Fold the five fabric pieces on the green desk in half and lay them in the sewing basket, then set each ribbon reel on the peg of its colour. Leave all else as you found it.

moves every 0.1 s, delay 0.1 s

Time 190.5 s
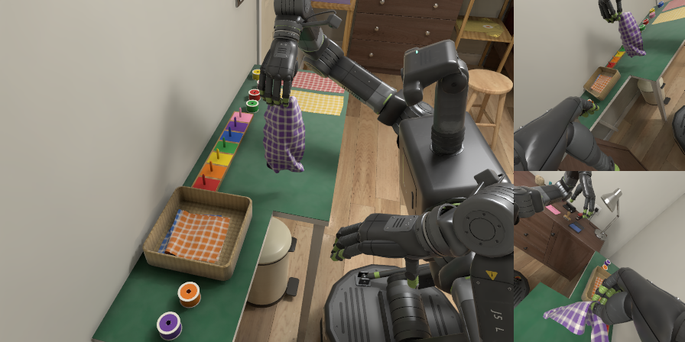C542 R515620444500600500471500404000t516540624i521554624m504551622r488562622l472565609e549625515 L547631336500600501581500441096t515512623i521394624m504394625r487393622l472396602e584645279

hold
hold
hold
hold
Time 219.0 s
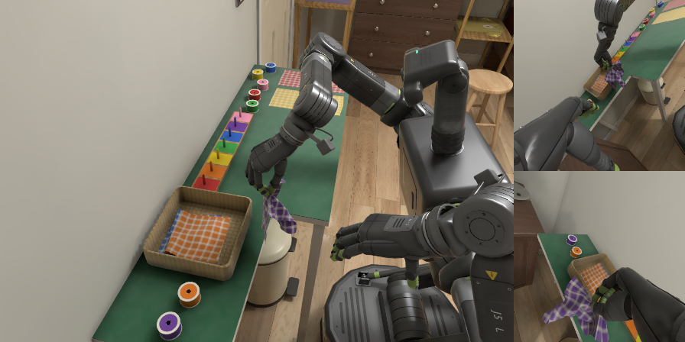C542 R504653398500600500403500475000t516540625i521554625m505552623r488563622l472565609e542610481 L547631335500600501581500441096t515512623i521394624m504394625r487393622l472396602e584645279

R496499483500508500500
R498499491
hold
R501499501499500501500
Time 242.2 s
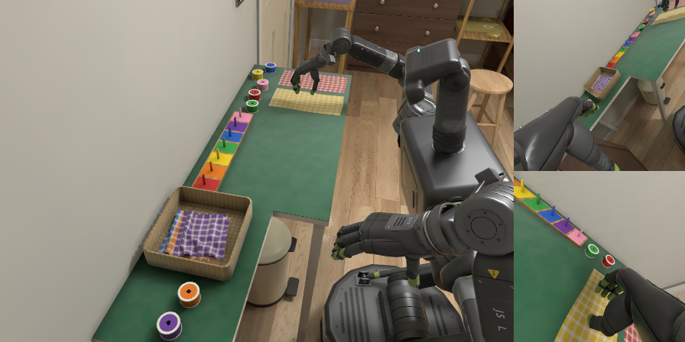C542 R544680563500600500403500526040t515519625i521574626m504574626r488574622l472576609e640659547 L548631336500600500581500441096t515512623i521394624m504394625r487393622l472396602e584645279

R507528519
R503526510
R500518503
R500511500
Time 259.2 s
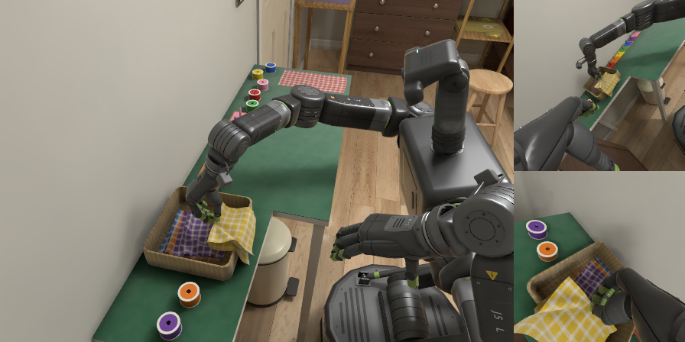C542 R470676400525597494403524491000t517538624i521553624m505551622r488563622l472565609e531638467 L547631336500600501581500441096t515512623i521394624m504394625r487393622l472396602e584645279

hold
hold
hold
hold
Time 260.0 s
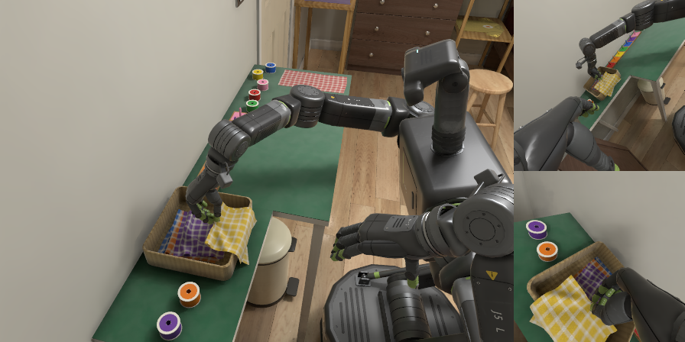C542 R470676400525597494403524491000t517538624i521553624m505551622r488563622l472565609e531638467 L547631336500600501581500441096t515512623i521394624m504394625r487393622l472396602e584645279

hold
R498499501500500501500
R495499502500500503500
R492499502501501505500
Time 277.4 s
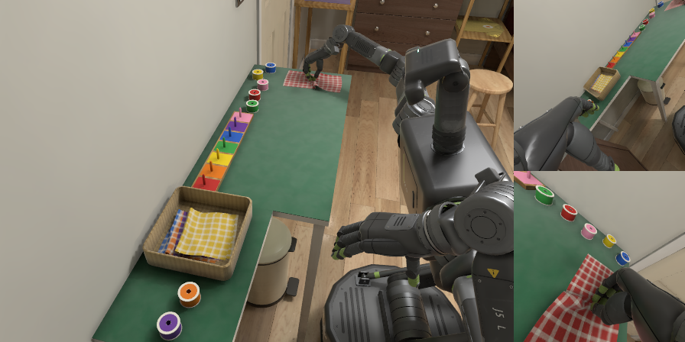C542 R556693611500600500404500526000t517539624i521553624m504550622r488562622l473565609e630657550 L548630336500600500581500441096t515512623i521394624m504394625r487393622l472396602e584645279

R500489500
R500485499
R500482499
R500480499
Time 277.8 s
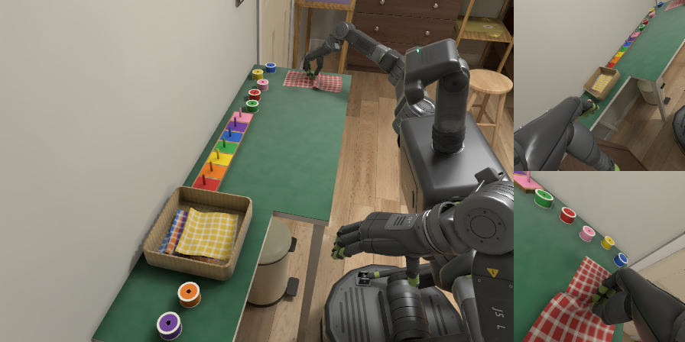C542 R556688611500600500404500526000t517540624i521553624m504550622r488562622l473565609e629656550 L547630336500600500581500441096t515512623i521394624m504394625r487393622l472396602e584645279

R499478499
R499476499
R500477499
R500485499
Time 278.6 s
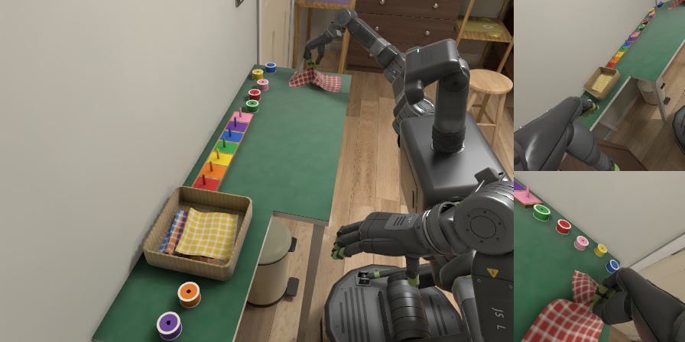C542 R556678611500600500404500526000t517540624i521553624m504550622r488562622l473565609e626654551 L547630336500600500581500441096t515512623i521394624m504394625r487393622l472396602e584645279

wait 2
R500502499
R500505499
R500510499e502505501
R500512499 Le501500500
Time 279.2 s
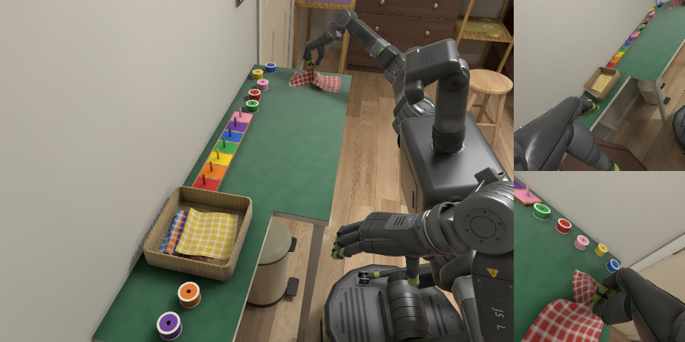C542 R556679611500600500404500527000t517540624i521553624m504550622r488562622l473565609e626655551 L547630336500600500581500441096t515512623i521394624m504394625r487393622l472396602e584645279

R499515500
R500516500
R500517499
R500515499
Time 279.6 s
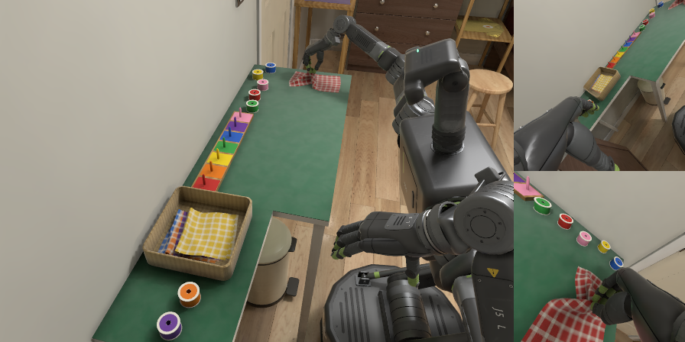C542 R556685612500600500404500526000t517540624i521553623m504550621r488562622l473565609e628656550 L547630336500600500581500441096t515512623i521394624m504394625r487393622l472396602e585645279

R499511499
R500508499
R500504499
hold
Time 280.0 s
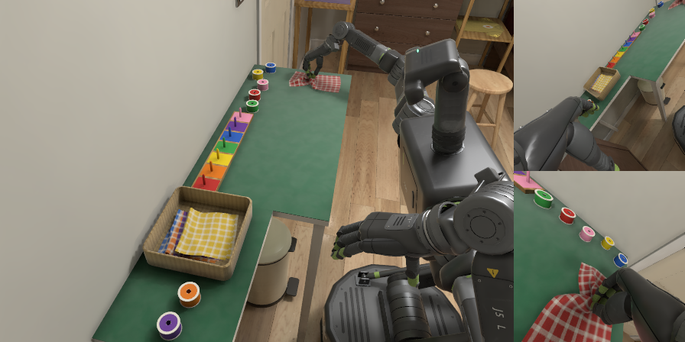C542 R556691611500600500404500526000t517541624i521552623m504550621r488562622l473565609e629656550 L547630336500600500581500441096t515512623i521394624m504394625r487393622l472396602e585645279

hold
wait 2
Rt498491501i500510502m500512504
Rt498489501i500512502m500514504r500502500l500502500
Rt498489501
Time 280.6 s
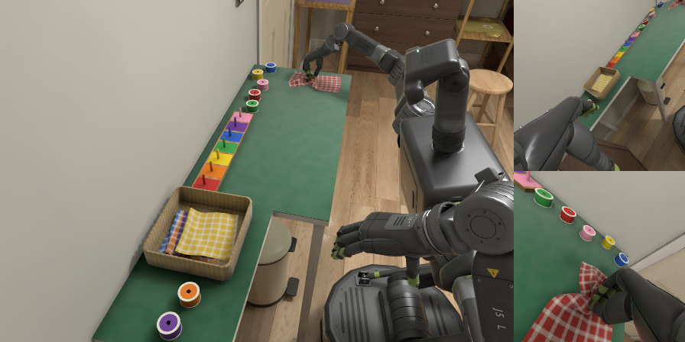C542 R556691612500600500404500526005t516537624i521557624m504557624r488562622l473565609e629656550 L547630336500600500581500441096t515512623i521394624m504394625r487393622l472396602e585645279

Rt499492500
hold
hold
Rt500501500
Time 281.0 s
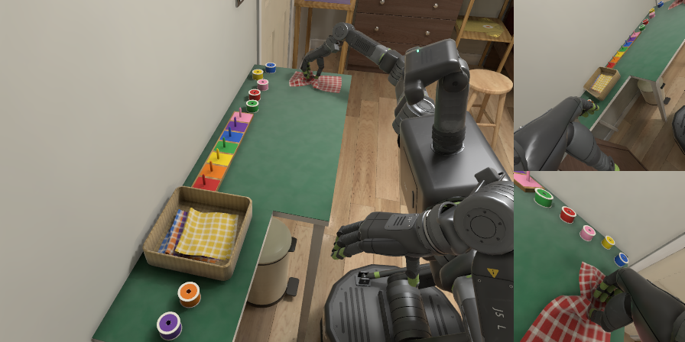C542 R556691612500600500404500526022t515527624i521564625m504564625r488564622l473566609e629656550 L547630336500600500581500441096t515512623i521394624m504394625r487393622l472396602e585645279

Rt500502500
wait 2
R500496499
R500492499
R499487499
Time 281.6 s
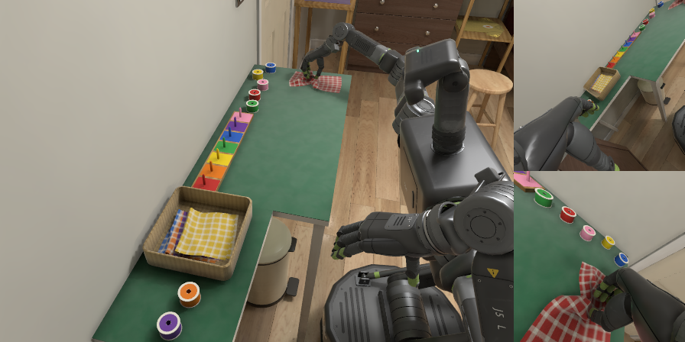C542 R556691612500600500404500526020t515529624i521564625m504564625r488564622l473566609e629656550 L547630336500600500581500441096t515512623i521394624m504394625r487393622l472396602e585645279

R499483500
R496480499
R493478499
R487481499
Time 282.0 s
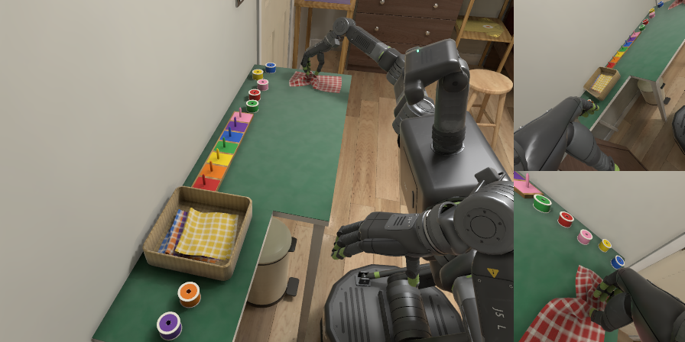C542 R556685612500600500404500527020t515529624i521564625m504564625r488564622l473566609e627655551 L548630336500600500581500441096t515512623i521394624m504394625r487393622l472396602e585645279

R482486500
R478492500
R479495500
R481497499
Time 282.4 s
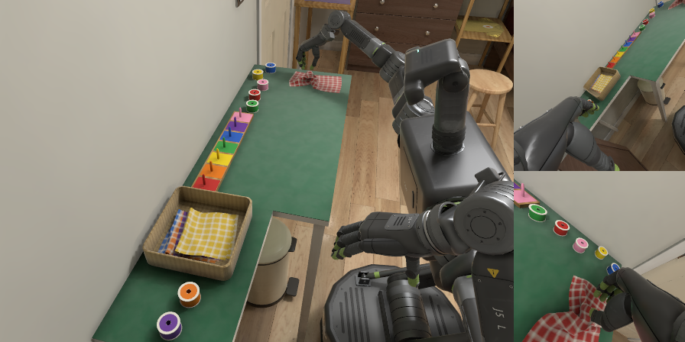C542 R548679612500600500404500526020t515529624i521564625m504564625r488564622l473567609e619652552 L547630336500600500581500441096t515512623i521394624m504394625r487393622l472396602e585645279

R485497499
R490498499
R496498499500500500500
hold
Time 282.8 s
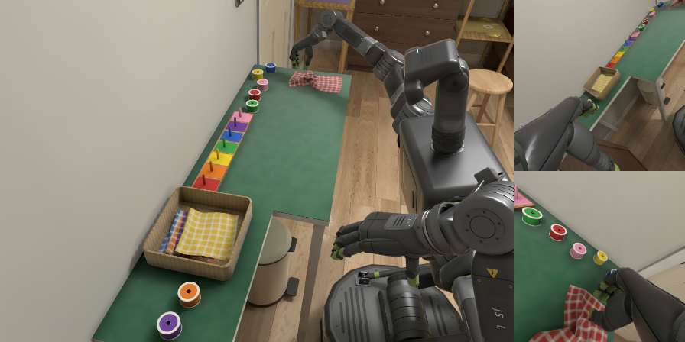C542 R543679612500600500404500526020t515529624i521564625m504564625r488564622l473567609e615651552 L547630336500600500581500441096t515512623i521394624m504394625r487393622l472396602e585645279

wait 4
R500498499
hold
hold
R500501500
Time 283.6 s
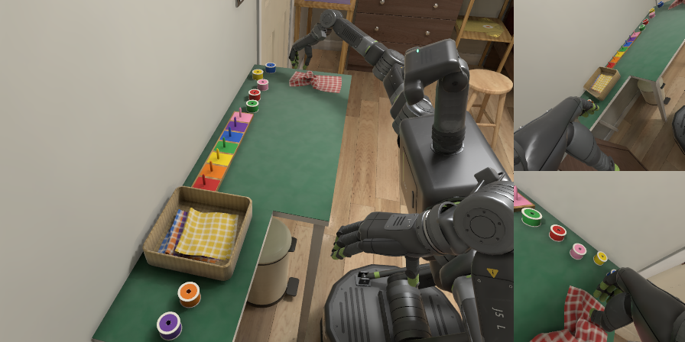C542 R543679612500600500404500526020t515529624i521564625m504564625r488564622l473567609e615651552 L547630336500600500581500441096t515512623i521394624m504394625r487393622l472396602e585645279

R498504501
R497508502
R496511502
R495514502
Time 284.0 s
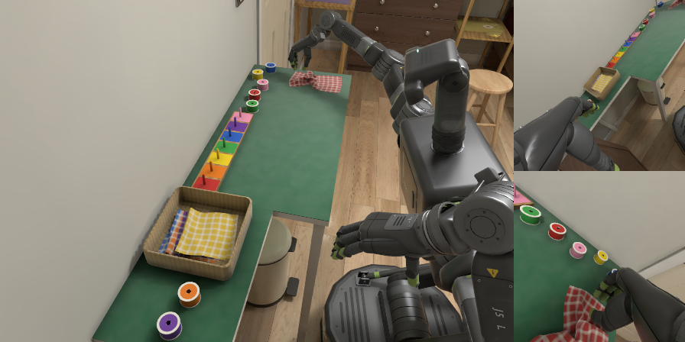C542 R542682613500600500404500527020t515529624i521564625m504564625r488564622l473567609e614651552 L547630336500600500581500441096t515512623i521394624m504394625r487393622l472396602e585645279

R495515502
R497515501
R499513500
R500511500
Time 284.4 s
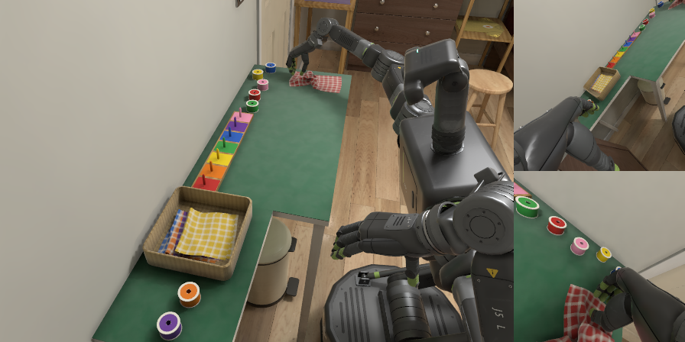C542 R540688613500600500404500526020t515529624i521564625m504564625r488564622l473567609e614652552 L547630336500600500581500441096t515512623i521394624m504394625r487393622l472396602e585645279

R500508500
R500507499
R500506499
R500504499
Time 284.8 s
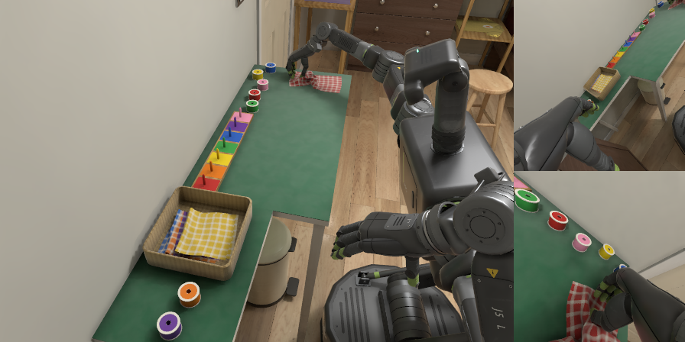C542 R540692613500600500404500526020t515529624i521564625m504564625r488564622l473567609e614652552 L547630336500600500581500441096t515512623i521394624m504394625r487393622l472396602e585645279

R501503499
R499501499
R497500499
R493500500
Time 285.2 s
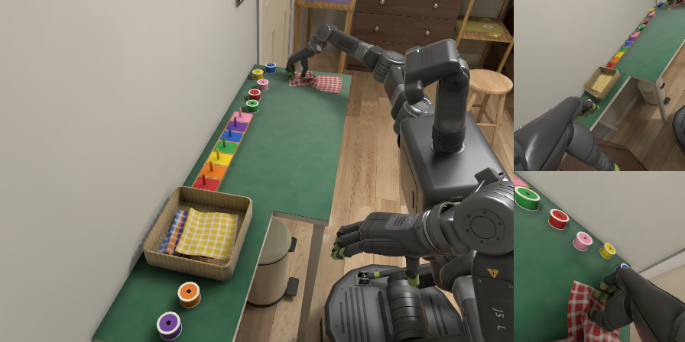C542 R540693613500600500404500527020t515528624i521564625m504564625r488564622l473567609e614652552 L548630336500600500581500441096t515512623i521394624m504394625r487393622l472396602e585645279

R491500499
R489500499
R489500499t501502500
R488500500
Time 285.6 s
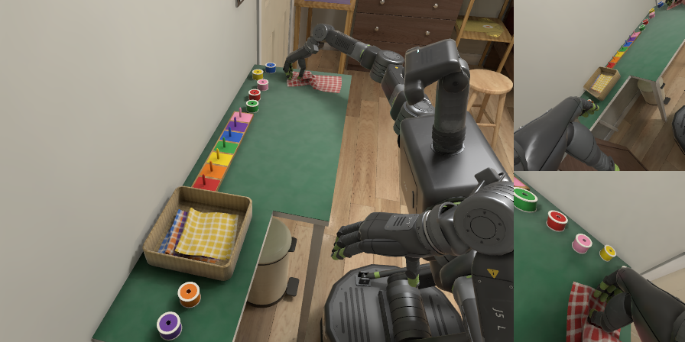C542 R536693613500600500404500527021t514528625i521564625m504564625r488564622l473567609e611652552 L547631336500600500581500441096t515512623i521394624m504394625r487393622l472396602e585645279

R488500499
R489500499t502503500
R490500499
R491500500t502504499
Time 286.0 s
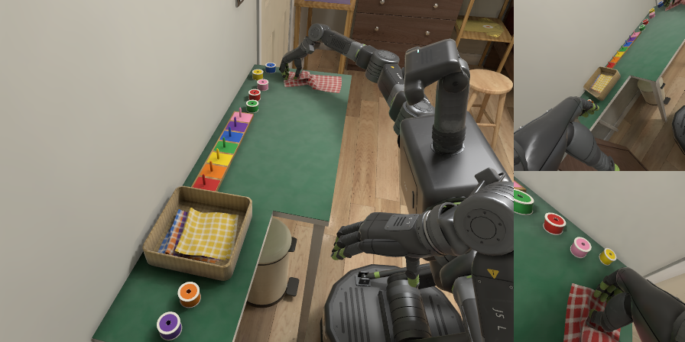C542 R532693613500600500404501526021t515528625i521564625m504564625r488564622l473567609e607651552 L547631336500600500581500441096t515512623i521394624m504394625r487393622l472396602e585645279

R493500500
Rt501504499
hold
Rm500501500
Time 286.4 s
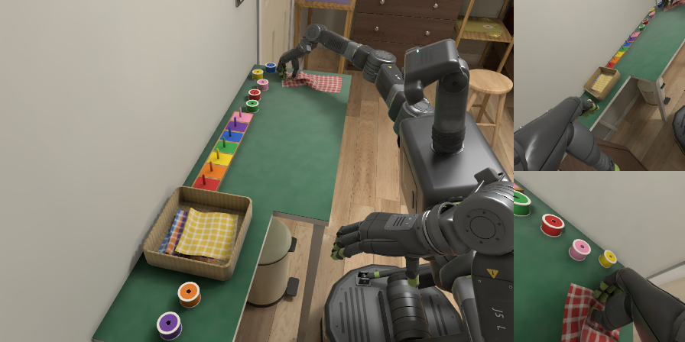C542 R531693613500600500404500526017t516531624i521563625m504563625r488564622l473567609e605651552 L547631336500600500581500441096t515512623i521394624m504394625r487393622l472396602e585645279

Rt500501500i500501500
Rt501500500
Rt500499500i500502500
Ri500501500
R499500499
R498500499
R496500499t500499500
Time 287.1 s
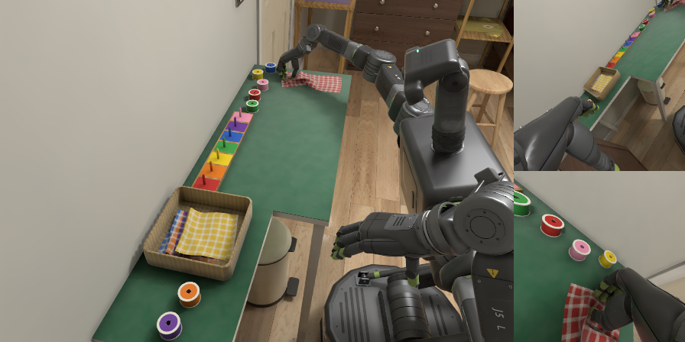C542 R530693613500600500404500526019t515530624i521564625m504564625r488564622l473567609e605651552 L547630336500600500581500441096t515512623i521394624m504394625r487393622l472396602e585645279

R494500499
R492500499
R490500499t500501500
R490500499t501505499i500499500m500499500r500496500l500496500
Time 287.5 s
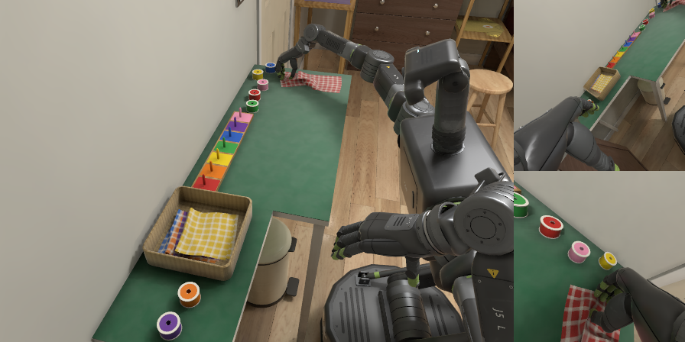C542 R528693613500600500404500527021t515528624i521564625m504564625r488564622l473567609e602651552 L547631336500600500581500441096t515512623i521394624m504394625r487393622l472396602e585645279

R490500499t501511497i500496499m500498499l500495500
R490500499t502517495i500493498m500496498r500496500
R491499499t501511497m500497499
R493498499t500503499i500499500m500499500l500499500
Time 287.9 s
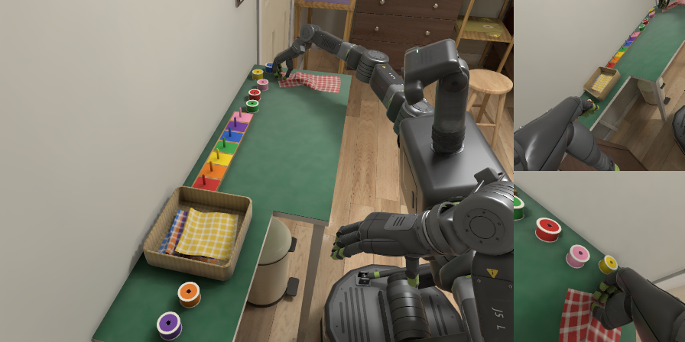C542 R524693613500600500404500526002t516542620i521558623m504560623r488560622l473562609e598651551 L547631336500600500581500441096t515512623i521394624m504394625r487393622l472396602e585645279

R495498499t499497502i500502501m500500501r500499500l500499500
R497498499t499495502r500498500l500498500
Rt500495502i500502501
Rt500496502r500498500l500498500
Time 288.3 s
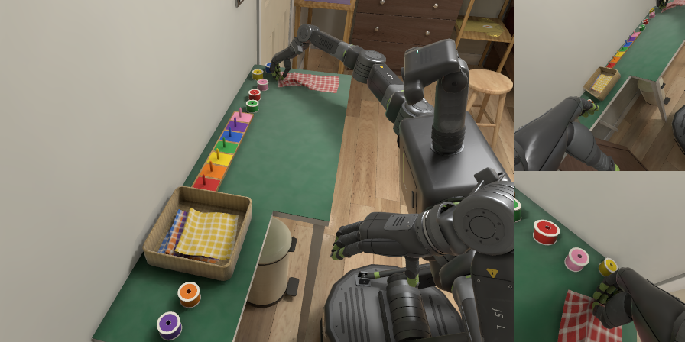C542 R522693613500600500404500526008t516537623i521560624m504560624r488558622l473560609e596651551 L547630336500600500581500441096t515512623i521394624m504394625r487393622l472396602e585645279

Rt500496502
Rm500500501
Rr500499500l500499500
hold
Rm500499500r500499500l500499500
R501499499
R502494499t500496500i500502501m500502500r499503500l500503500
R503489499t500492501i500506501m500506501r499509500l500508500
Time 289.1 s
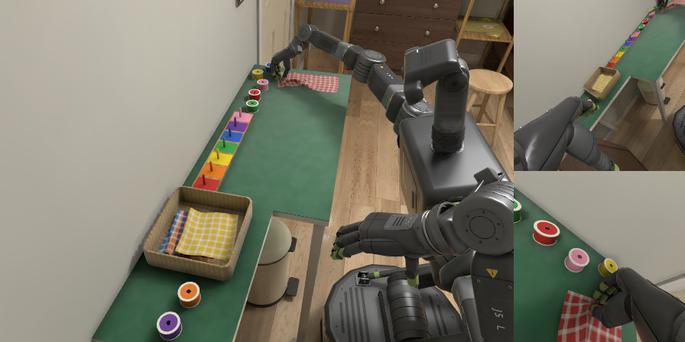C542 R522693613500600500404500526011t515534624i521561625m504560625r488556622l472558609e596650551 L547631336500600500581500441096t515512623i521394624m504394625r487393622l472396602e585645279

R505482498t500490500i500508500m500509500r500509500l501509500
R508479497i500506500r500510500l500509500
R516480494l500507500
R523484492r500504500
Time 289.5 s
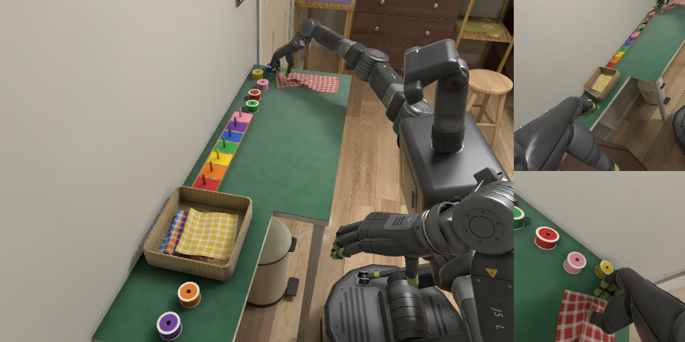C542 R524687612500600500404500527028t515525624i521569625m504568625r487567622l473568609e598649551 L547631336500600500581500441096t515512623i521394624m504394625r487393622l472396602e585645279

R527487491
R527489491
R526491491
R523492491
